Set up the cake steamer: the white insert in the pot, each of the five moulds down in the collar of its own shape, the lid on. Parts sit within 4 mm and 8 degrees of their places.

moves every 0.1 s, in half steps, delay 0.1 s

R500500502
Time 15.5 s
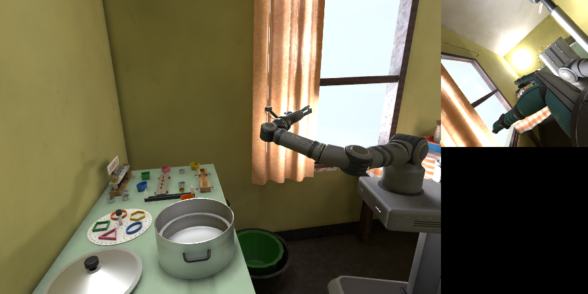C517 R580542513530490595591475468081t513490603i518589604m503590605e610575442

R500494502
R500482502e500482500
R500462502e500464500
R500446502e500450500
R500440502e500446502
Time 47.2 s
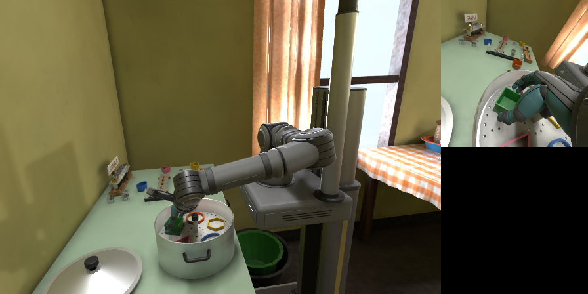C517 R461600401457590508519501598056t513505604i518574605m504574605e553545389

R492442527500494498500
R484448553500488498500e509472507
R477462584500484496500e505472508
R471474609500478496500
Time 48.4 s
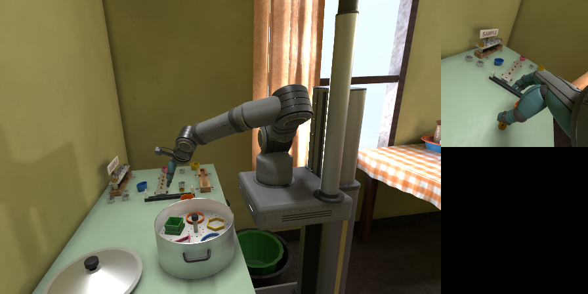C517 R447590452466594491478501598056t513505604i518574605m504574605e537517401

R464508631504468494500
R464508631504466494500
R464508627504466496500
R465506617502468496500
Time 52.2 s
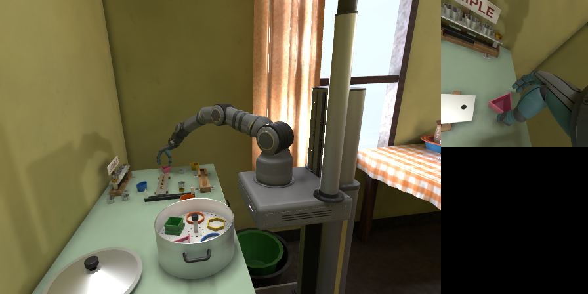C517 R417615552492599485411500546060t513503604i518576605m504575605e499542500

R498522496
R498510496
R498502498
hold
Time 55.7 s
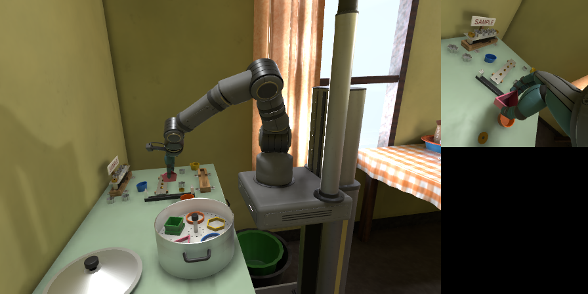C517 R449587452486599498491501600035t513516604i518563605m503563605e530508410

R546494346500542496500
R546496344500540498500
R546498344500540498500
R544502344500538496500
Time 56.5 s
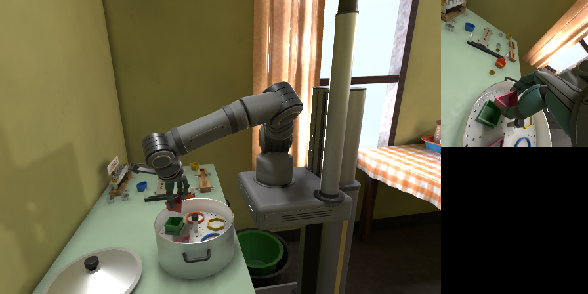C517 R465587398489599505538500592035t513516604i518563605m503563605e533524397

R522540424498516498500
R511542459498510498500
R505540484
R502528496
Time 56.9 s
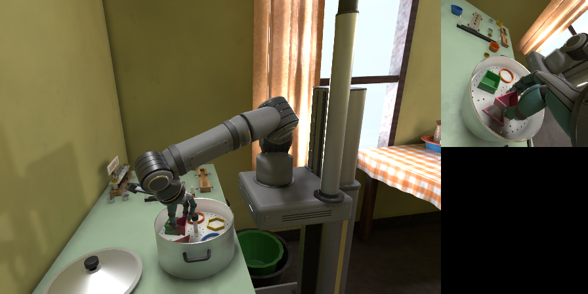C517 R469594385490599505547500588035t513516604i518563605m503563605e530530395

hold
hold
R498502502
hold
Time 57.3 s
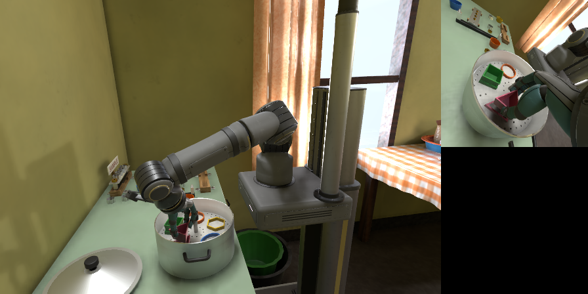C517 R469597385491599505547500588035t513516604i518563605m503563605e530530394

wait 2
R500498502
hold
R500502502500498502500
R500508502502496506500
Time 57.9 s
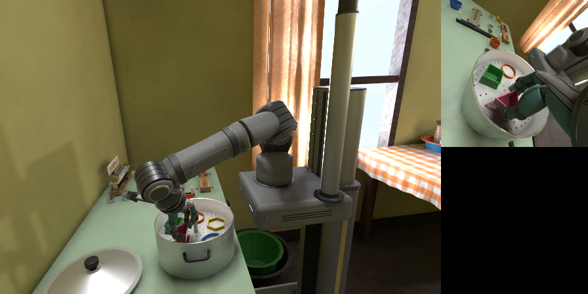C517 R469597385490599505547500588035t513516604i518563605m503563605e530531394

R502514502502494506500
R500518502
R500520502500498502500
R498520502
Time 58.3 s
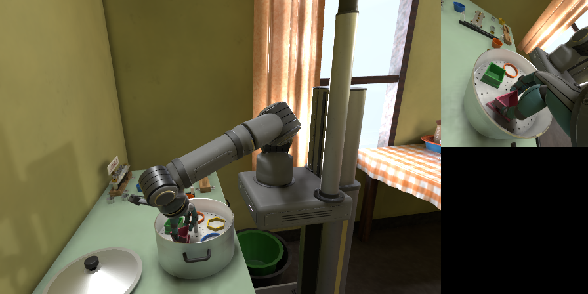C517 R469600385487599506545501589035t513516604i518563605m503563605e532532394

R500516502
R500510502
hold
R500502502
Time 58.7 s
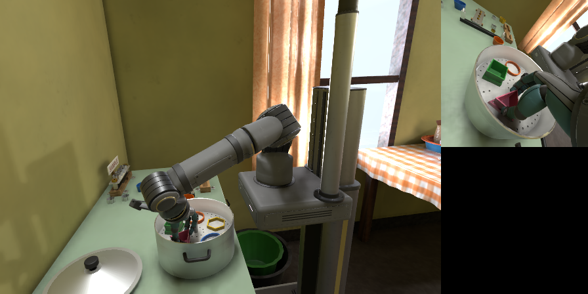C517 R469602385487599506545501589035t513516604i518563605m503563605e532533393

hold
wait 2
R498500500
Rt500505499m501498500
Rt500502500i500499500m500499500
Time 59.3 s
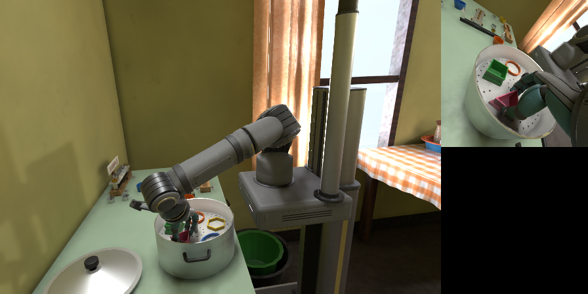C517 R469602385487599506545501589035t513515604i518563605m503564605e532533393

Rt500499500i500501500m500501500
Rt500499500i500501500m500501500
Rt500498500i500502500m500502500
Rt500497500i500503500m500503500
Rt500495500i500506500m500506500
Rt500491500i500509500m500509500
Rt500493500m500506500
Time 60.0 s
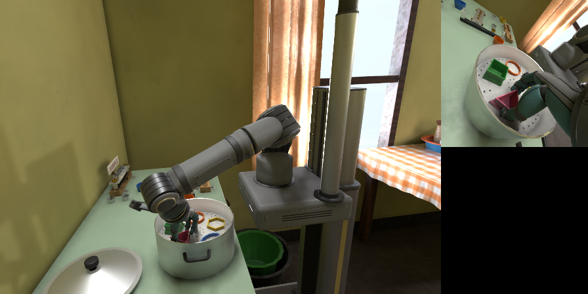C517 R469603385487599506545501589049t512509604i518570605m503571605e532533393

hold
Rm501502500
hold
R500496502
R500480502
R500460504
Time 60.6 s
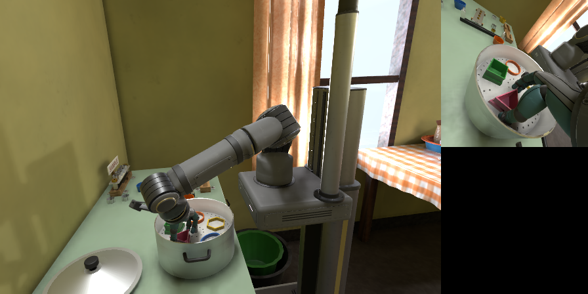C517 R469602385487599506545501589057t512505604i518574605m504574605e532532393

R498432502e509478507
R498412502
R498416502
R500432502m500499500
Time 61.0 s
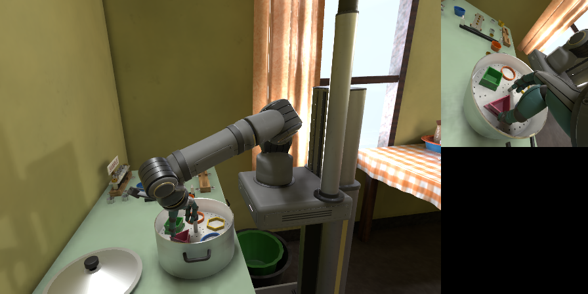C517 R469590385487599505545501589057t512505604i518574605m504575605e533527395

R498460502
hold
R498494502
hold
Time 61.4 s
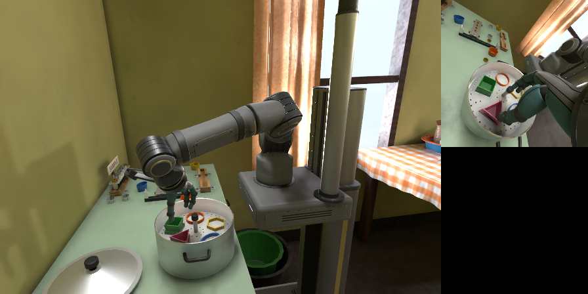C517 R469584385487599505545501589057t512505604i518574605m504574605e533526396

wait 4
R498500504
hold
hold
R500500502
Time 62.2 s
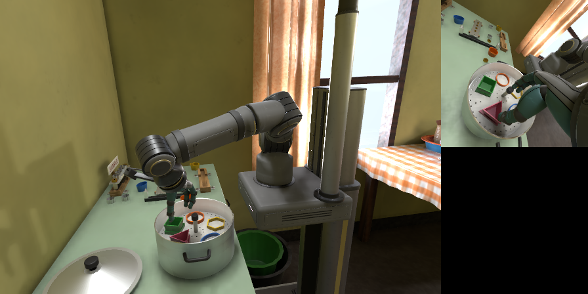C517 R469584385487599506545501589057t512505604i518574605m504574605e533525396

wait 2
R496500504
R477504516498502500500
R443510543494504500500e468514501
R398518580490506503500e444526502
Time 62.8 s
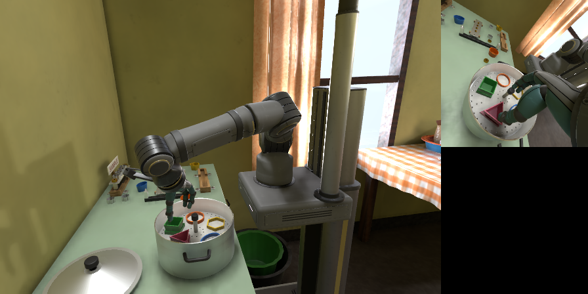C517 R466584388487599505546502589057t512505604i518574605m504574605e531526396

R359522624487506507500e420536508
R331522672487506513500e399542522
R323516721489502519500e384550535
R331506764498500520500e378554554
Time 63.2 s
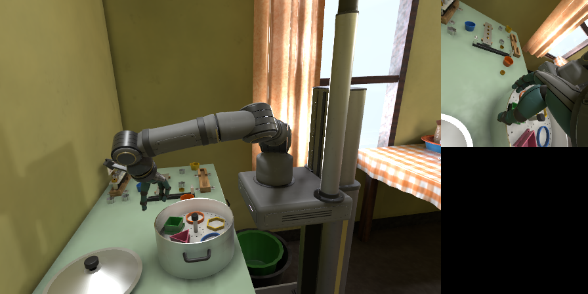C517 R438588414482598497548511587056t512505604i518574605m504574605e514533399

R357494794508496521500e379556568
R390482806516494519500e390554581
R429474793523490516500e406556582
R461470760525490510500e426548580
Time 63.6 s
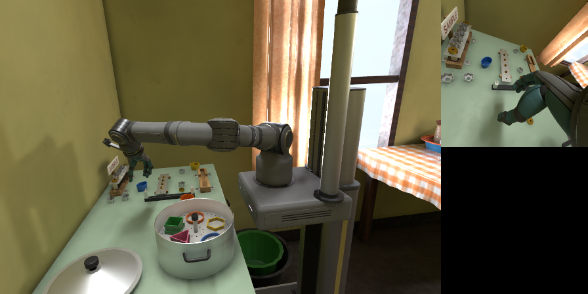C517 R416587465472596503545511589057t512505604i518574605m504574605e494543413

R485470708525492506500e447542566
R498476647520494502500e466526549
R501486582e484520525
R501494534e497506508
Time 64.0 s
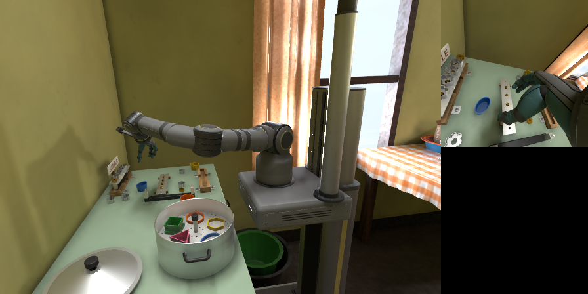C517 R414582495470594513541501591057t512505604i518574605m504574605e486548423

R501498510502500502500e500504500
hold
hold
hold
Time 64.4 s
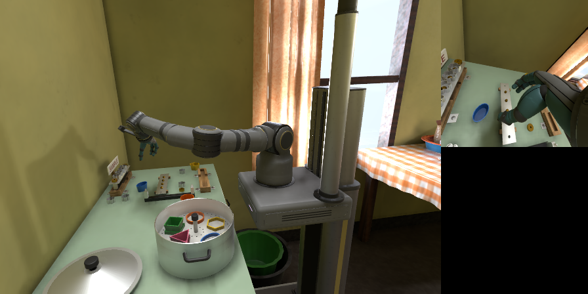C517 R414582496469594514541500591057t512505604i518574605m504574605e486549423

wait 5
R494514502t500495500i500505500m500505500
R488534505t500492500i500508500m500508500
R481560510
R475580512
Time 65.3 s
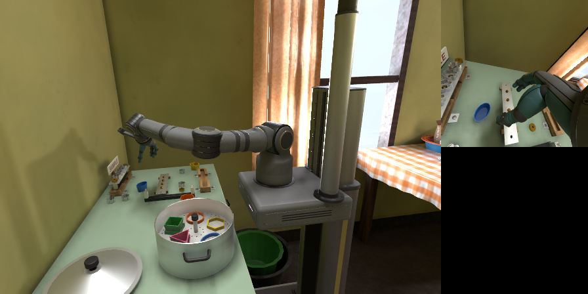C517 R412587497469594514541500591070t512498604i518581605m504581605e485551424

R471594514500498500500
R469598515
R471590514
R475580514
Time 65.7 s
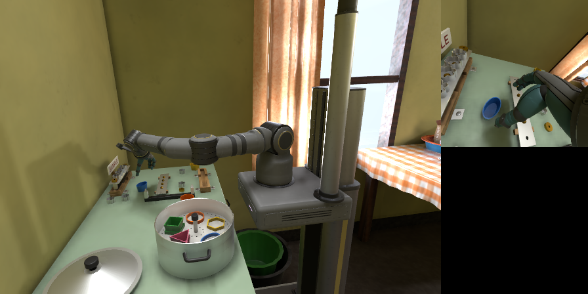C517 R407604499469594514540500592072t512497604i518582605m504582605e483558430

R479568510
R481556510e493534535
R485544507
R489536507
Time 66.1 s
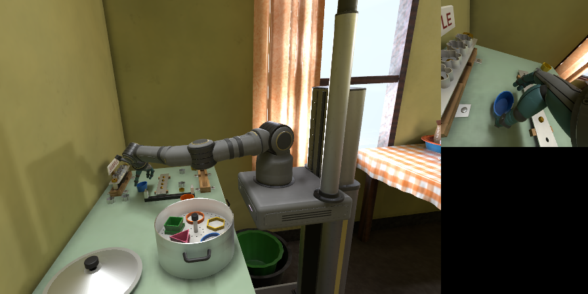C517 R404615501469594514540500592072t512497604i518582605m504582605e481564436

R492522505
hold
hold
R500500500
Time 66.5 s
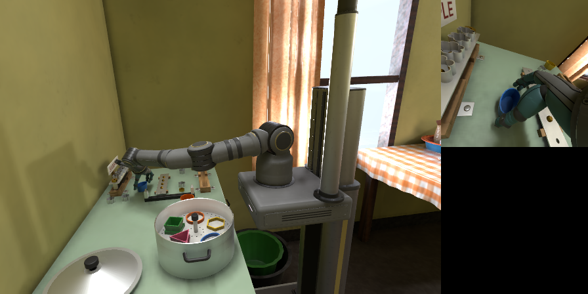C517 R403618501469594514540500592072t512497604i518582605m504582605e481565439

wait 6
Rt500506500i500495500m500494500
Rt500512500i500489500m500488500
Rt500511500i500489500m500489500
Rt500504500i500498500m500499500
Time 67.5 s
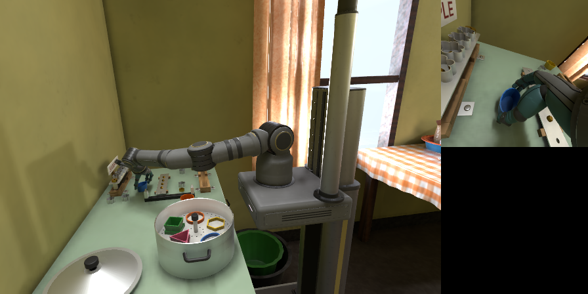C517 R403618501469594514540500592054t512505604i518573605m504572605e481565439

Rt500507500i500497500m500499500
hold
R500490500i499495500m500497500
R502470500t501506500i499495500m500496500
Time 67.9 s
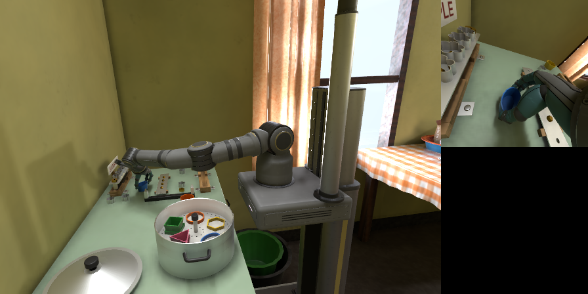C517 R403618501469594514540500592053t512507604i518573605m504573605e481565438

R502442500
R500414500i500495500
R500392502t500507500
R500380500
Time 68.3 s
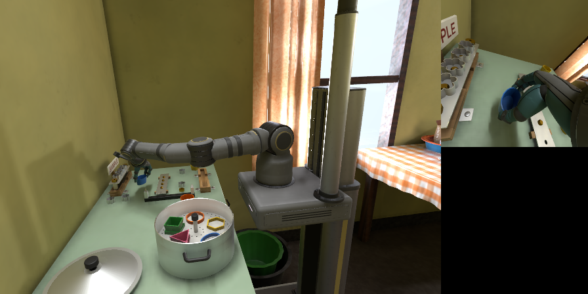C517 R403605501469594514540500592052t513507605i518572605m504572605e480559437

R500378500e498448504
R500380500e499452510
R500396502
R500420502
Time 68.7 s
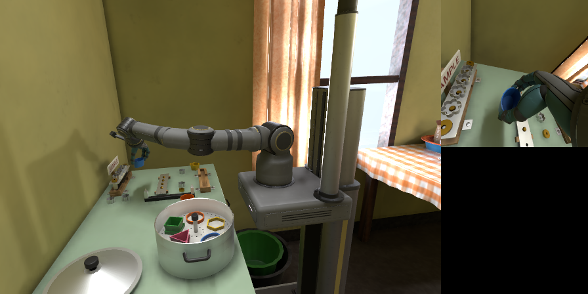C517 R403584501469594514540500592052t513507605i518572605m504572605e480550438

R502448502
hold
hold
hold
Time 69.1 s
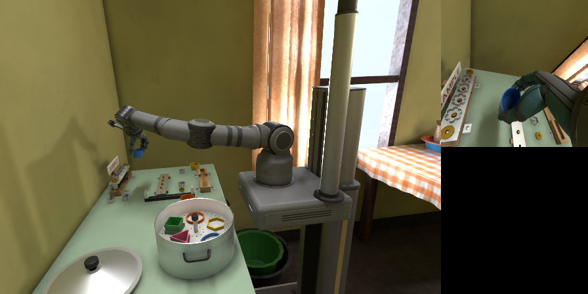C517 R403577501469594514540500592052t513507605i518572605m504572605e480546439

hold
B496500500
B484500500
B467500500
B454500500
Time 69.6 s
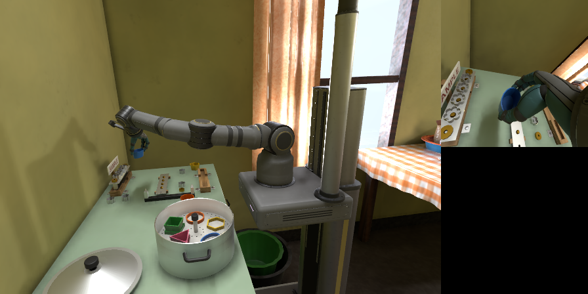C517 R406578502469594514540500592052t513507605i518572605m504572605e487546440

B449501500
B452501500
B462500500
B478500500
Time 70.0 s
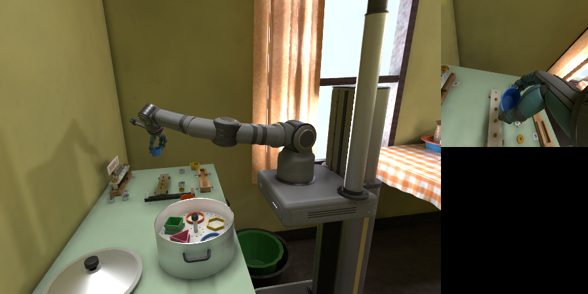C517 R428577505469594514540500592052t513507605i518572605m504572605e506546442

hold
hold
hold
hold
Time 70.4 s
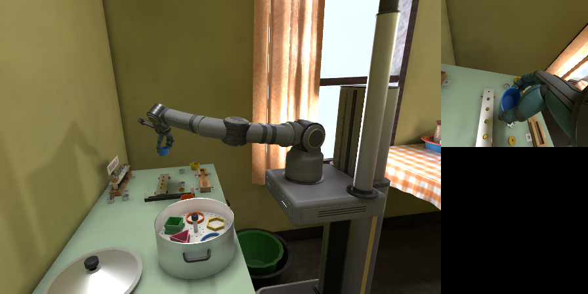C517 R430577505469594514540500592052t513507605i518572605m504572605e508546443

hold
hold
hold
R509496481500490500500
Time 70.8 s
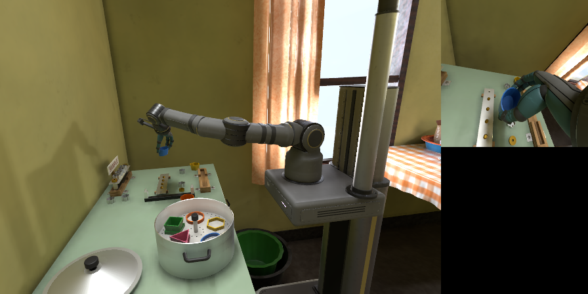C517 R431577505469594514540500592052t513507605i518572605m504572605e508546443

R521492458500480500500
R538492423500462500500
R552496400500446500500
R559500387500436500500e595468362
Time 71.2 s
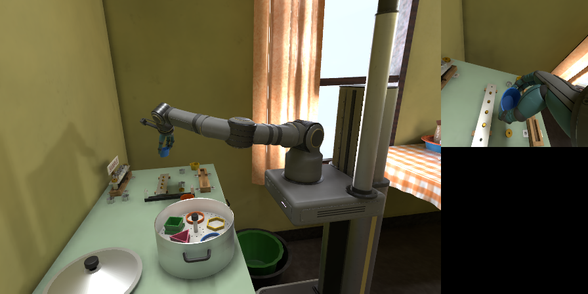C517 R436576493466594507520500598052t513507605i518572605m504572605e516543425

R559502387500432500500e603462385
R556500393502432498500
R554502399500432498500
R552502403500432498500
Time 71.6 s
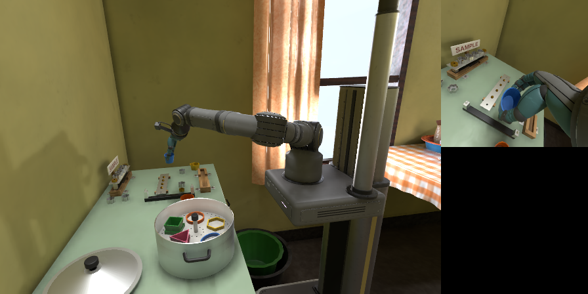C517 R446576473466594493478500598052t513507605i518572605m504572605e534535407

R549504406500432498500
R547502406500432498500e592420497
R545502406500432498500e585418513
R543500408500432500500e579416530
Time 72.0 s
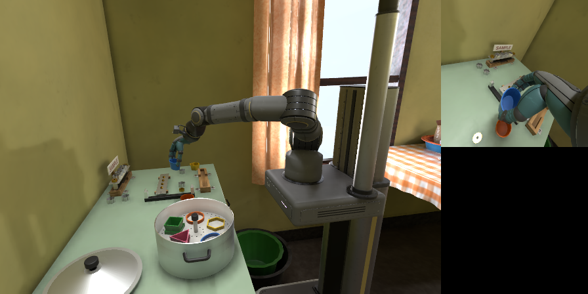C517 R455576456472594480441500580052t513507605i518572605m504572605e551521406

R543502408500432500500e570416547
R543502410500430500500e561420557
R543502410500430498500
R541500408500430498500
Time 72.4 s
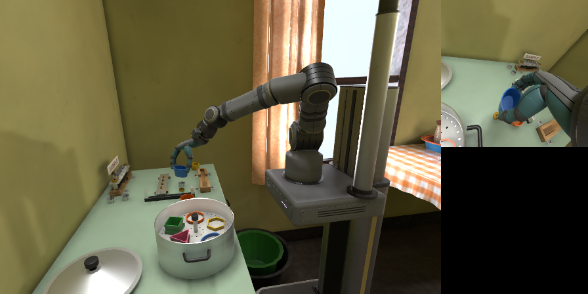C517 R463577439483594470413500549052t513507605i518572605m504572605e563507415

R541500406500430498500
R541500406500430500500
R543502406500430500500t499507500
R544502402498432500500e506476544
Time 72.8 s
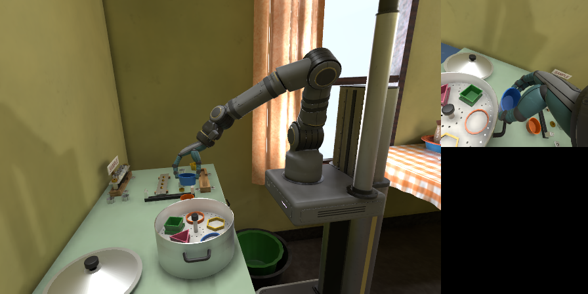C517 R471577422497594466400500508052t512507605i518572605m504572605e567498426

R544504398498432500500e498484530
R546508394500430500500e489492519
R548516394500430500500e482500503
R548532394500432500500e474512482
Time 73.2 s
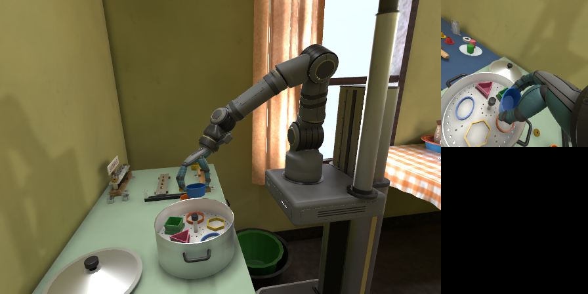C517 R480579403511594468406500466052t511507605i518572605m504572605e566496429

R544550398498436498500e467526461
R534568421498444498500e455538445
R522578448498454498500e451546444
R510572477498472500500
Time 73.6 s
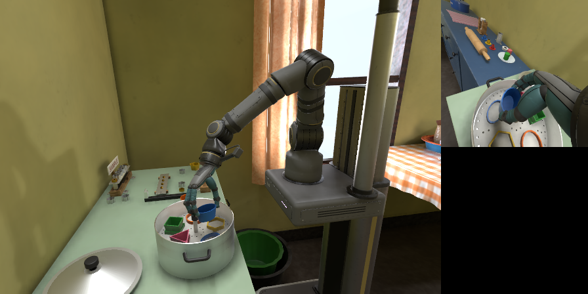C517 R487589388522594474424500435052t511507605i518572605m504572605e559502421

R504556494
R500532500500496500500
Rt501507500
hold
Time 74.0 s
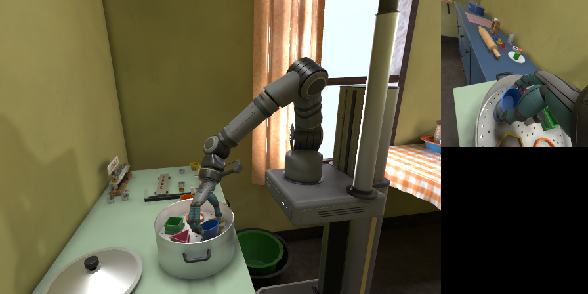C517 R488597387524594475428500431052t512507605i518572605m504572605e555506417

R498500502
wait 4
R498500504
hold
hold
